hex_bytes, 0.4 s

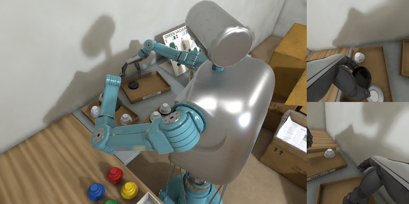R -145 814 1074, -8 92 -39, -97 1 24, 89, tips 16 -5 124, 21 98 125, 4 99 125. L -222 813 814, 33 93 19, 94 -30 -17, 69, tips 15 -6 124, 21 -89 125, 4 -90 125. Base. Camera 1796, -1 70 72, 100 1 0

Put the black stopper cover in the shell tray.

5BB82285B83750B6A41378008008008008008008008008007536838FAA4061AA006F9800800800800800800800800800800800800
